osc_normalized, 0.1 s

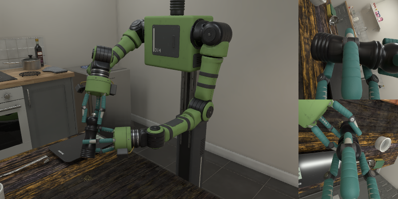R 544 46 186, 39 22 -89, 65 62 44, 46. L 571 48 119, 76 -65 -2, 8 7 99, 62. Camera 964 725 509, -68 -67 -31, -70 71 0

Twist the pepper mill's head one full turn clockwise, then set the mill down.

[0.000, 0.000, 0.000, 0.082, 0.047, -0.185, 0.29, 0.003, -0.002, -0.001, -0.005, 0.000, 0.013, -0.03]
